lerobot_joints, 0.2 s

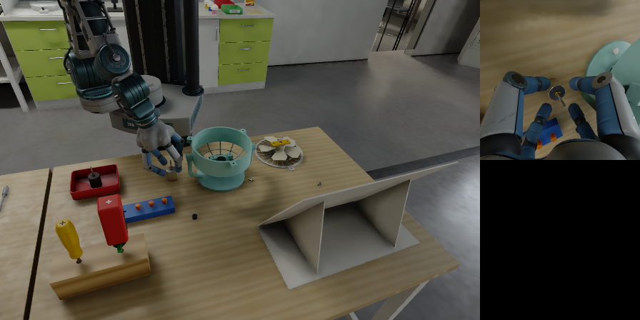R joints 40 -83 11 136 -17 23 -4, 352 172 61, -7 30 -95, 58 79 21, 50, tips 0 -35 157, 34 0 157, 0 35 158, -34 0 158. Torso joints 566. Base. Camera 1036 395 654, -78 -1 -62, -7 99 8
{"j1.pos": 39.6, "j2.pos": -82.9, "j3.pos": 10.8, "j4.pos": 136.2, "j5.pos": -16.5, "j6.pos": 22.7, "j7.pos": -3.9, "grip.pos": 31, "thumb_x.pos": 0.0, "thumb_y.pos": -34.6, "thumb_z.pos": 157.1, "index_x.pos": 34.1, "index_y.pos": 0.0, "index_z.pos": 157.5, "middle_x.pos": 0.0, "middle_y.pos": 34.7, "middle_z.pos": 157.8, "ring_x.pos": -34.2, "ring_y.pos": 0.0, "ring_z.pos": 157.6, "t1.pos": 565.8, "forward.pos": 0.0, "left.pos": 0.0, "turn_left.pos": 0.0}

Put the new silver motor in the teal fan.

{"j1.pos": 41.9, "j2.pos": -85.5, "j3.pos": 15.5, "j4.pos": 135.3, "j5.pos": -16.0, "j6.pos": 18.8, "j7.pos": -4.8, "grip.pos": 31, "thumb_x.pos": 0.0, "thumb_y.pos": -34.6, "thumb_z.pos": 157.0, "index_x.pos": 34.6, "index_y.pos": 0.0, "index_z.pos": 158.0, "middle_x.pos": 0.0, "middle_y.pos": 34.8, "middle_z.pos": 157.8, "ring_x.pos": -34.1, "ring_y.pos": 0.0, "ring_z.pos": 157.5, "t1.pos": 565.9, "forward.pos": 0.0, "left.pos": 0.1, "turn_left.pos": 0.0}
